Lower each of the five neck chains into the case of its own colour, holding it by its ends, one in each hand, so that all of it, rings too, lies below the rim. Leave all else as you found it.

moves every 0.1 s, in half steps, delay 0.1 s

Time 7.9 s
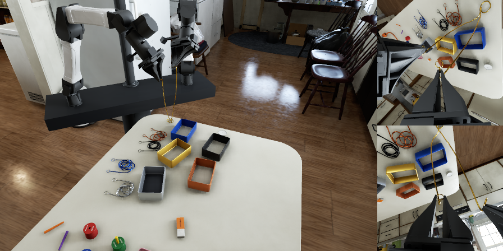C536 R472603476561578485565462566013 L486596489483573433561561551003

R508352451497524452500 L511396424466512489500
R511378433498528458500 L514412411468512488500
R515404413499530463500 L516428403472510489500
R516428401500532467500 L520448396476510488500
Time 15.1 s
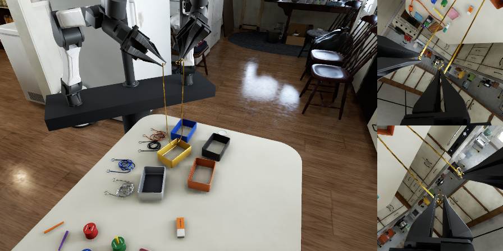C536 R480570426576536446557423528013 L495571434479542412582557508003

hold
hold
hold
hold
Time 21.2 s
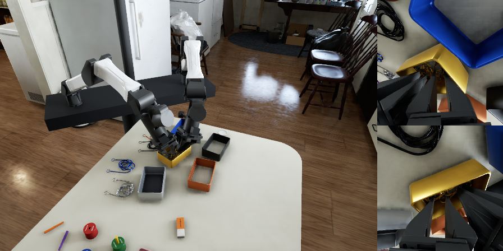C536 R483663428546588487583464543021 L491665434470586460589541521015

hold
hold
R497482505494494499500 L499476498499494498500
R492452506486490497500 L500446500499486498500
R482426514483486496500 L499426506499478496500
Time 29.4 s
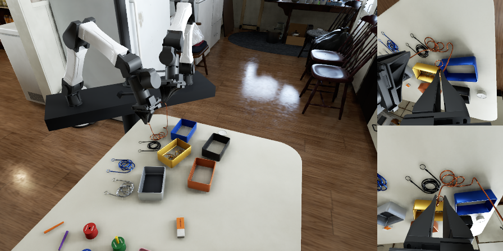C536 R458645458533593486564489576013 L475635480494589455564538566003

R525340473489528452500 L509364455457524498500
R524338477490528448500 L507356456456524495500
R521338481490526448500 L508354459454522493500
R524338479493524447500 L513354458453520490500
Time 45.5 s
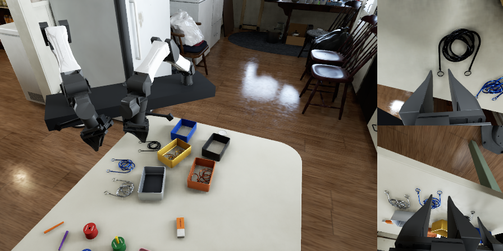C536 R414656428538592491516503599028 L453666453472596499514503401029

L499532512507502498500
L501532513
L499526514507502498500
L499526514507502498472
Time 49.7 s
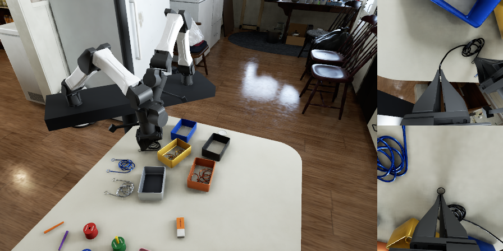C536 R453669439513599504500496600003 L464655471460588476515480403002

hold
R495498503502498499500 L504474491497494505500
R502466499499496489500 L511454482496490509500
R509434498495492480500 L514430470492484515500
R515400491490492473500 L516412461487482517500
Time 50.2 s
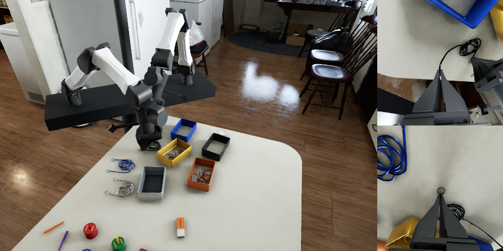C536 R453668440515599504498496600003 L466652470459587474519480404002

R521372483484490465500 L517392457485478521500
R524358479481490462500 L520376460482478524500
R516356483479488462500 L521362464481478526500
R512360486476486463500 L520354470481478526500
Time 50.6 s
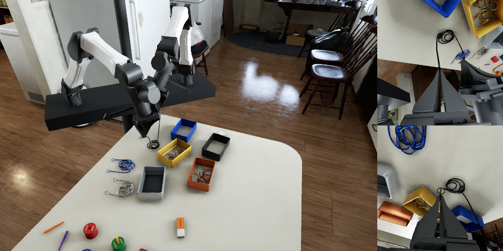C536 R457647438534594497492506600003 L469635463453579461534475409002

R506362491474484463500 L518350476481478526500
R508358494470482462500 L517350482481480528500
R516350500466478461500 L516354487481482528500
R527346507463476460500 L517358490481484526500
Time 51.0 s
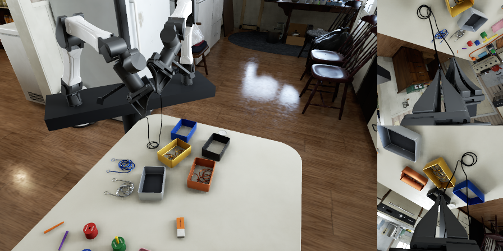C536 R459622436555582487486524596003 L472610459447566446549473417002

R535344509459474457500 L523362491482482524500
R543348511455474458500 L533366492484480523500
R558344508451474457500 L548376491485478521500
R571344505448474454500 L563386489485474521500
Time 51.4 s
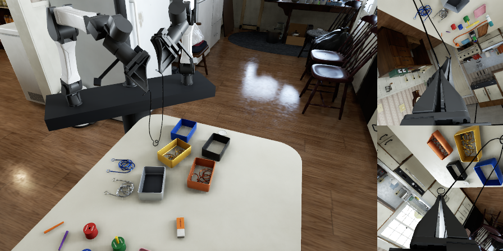C536 R466595436576561478482552583003 L477588456446552434563473427002

R589370499449474458500 L580412485489470518500
R603398493450474461500 L594434480496466517500
R620420491451474463500 L607450477500464516500
R628444491453476466500 L615466475502462515500
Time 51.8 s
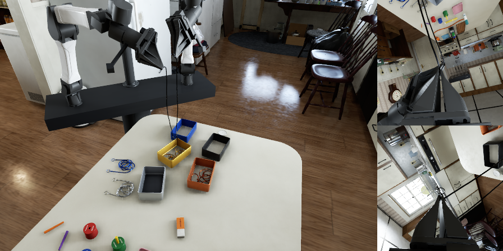C536 R481576435591533477487578561003 L492574452455543422579477443002

R634466492452480468500 L615484477504464516500
R636484493452482468500 L614496479506464516500
R631494493453484466500 L610502482508466516500
R621498495453488466500 L603502484506468516500
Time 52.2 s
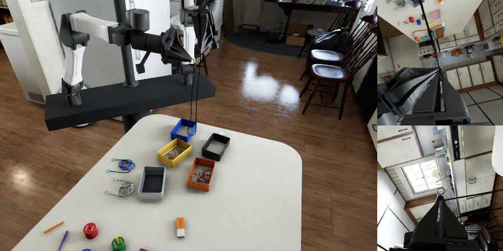C536 R505570433598507481500594535003 L513570448471541414591486462002

R604496497453492464500 L592500486504472516500
R588494501452494461500 L581500487505474514500
R565500504456496462500 L566502490503480513500
R550504504460500463500 L554502491503484513500
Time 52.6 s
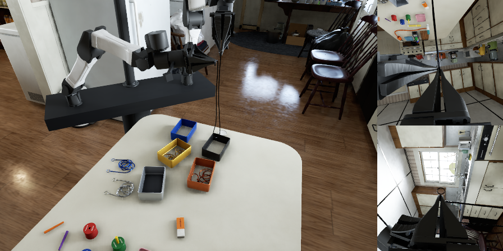C536 R522570431597480487521597507003 L528570446482542411597495478002

R532508506467502467500 L541504494503488511500
R519508507474502473500 L529500493501490511500
R511506507483502484500 L516502496
hold
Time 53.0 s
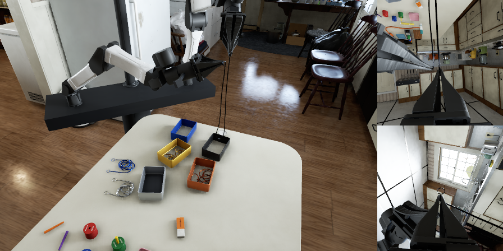C536 R527570431591460491539591489003 L535571445486542410599501485002

hold
hold
hold
hold
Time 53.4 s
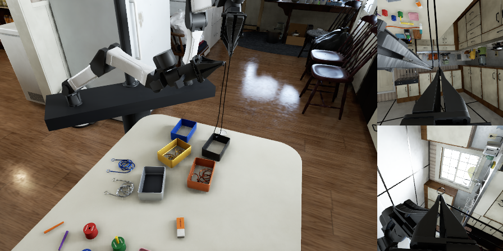C536 R527571431591459491540591488003 L535571445486542410599502486002

hold
hold
hold
hold
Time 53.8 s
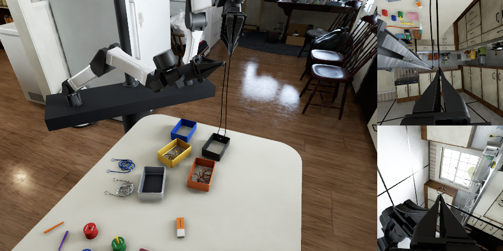C536 R527571431591459491540591488003 L535571445486542410599501486002

hold
hold
hold
hold
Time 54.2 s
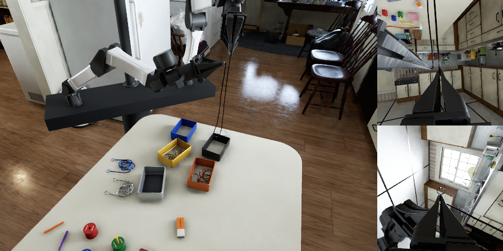C536 R527571431591459491540591488003 L535571445486542410599501486002

hold
hold
hold
hold
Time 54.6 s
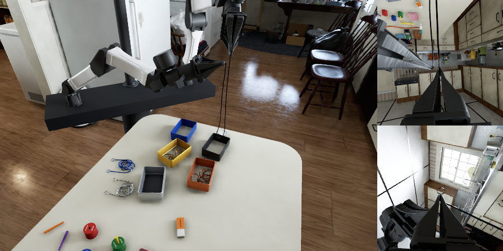C536 R527571431591459491540591488003 L535571445486542410599501486002

hold
hold
hold
hold
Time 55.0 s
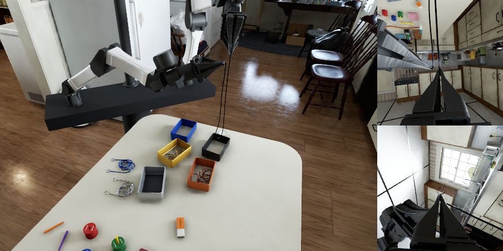C536 R527571431591459491540591488003 L535571445486542410599501486002

hold
hold
hold
hold
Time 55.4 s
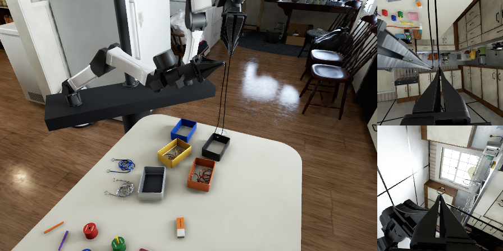C536 R527571431591459491540591488003 L535571445486542410599501486002

hold
hold
hold
hold
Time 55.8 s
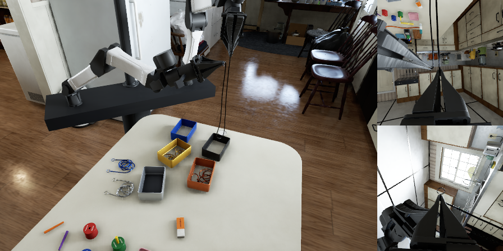C536 R527571431591459491540591488003 L535571445486542410599501486002

hold
hold
hold
hold
